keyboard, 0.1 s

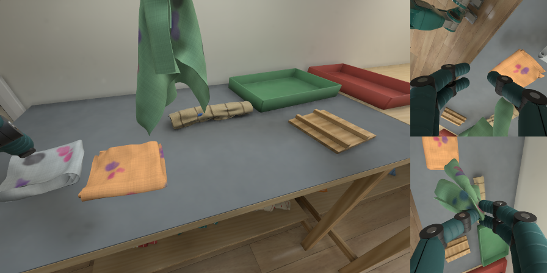R -46 -53 282, -12 93 36, -31 -38 87, 0, tips 0 -6 143, 12 8 145, -12 7 145. L -159 80 96, 28 96 -2, -74 23 63, 24, tips 0 21 146, 12 -20 147, -12 -20 146. Base. Head -15 38. Camera 274, 0 62 79, 100 0 0

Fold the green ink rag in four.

B -7 -14 0.0
